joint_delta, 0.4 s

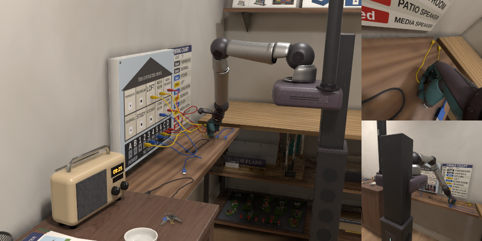R joints 6 87 -30 85 -2 -14 62, 520 -301 -4, 4 3 -100, 50 -87 0, 0, tips 18 37 106, 19 51 107, 7 45 63, -10 43 56, -22 42 51. Torso joints 865. Base. Camera -32 1818 624, 31 -92 -24, -95 -33 1

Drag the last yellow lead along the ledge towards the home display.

R529431523551463476490500t501507497i501494496m500500500r499500500l500500500 B500500500
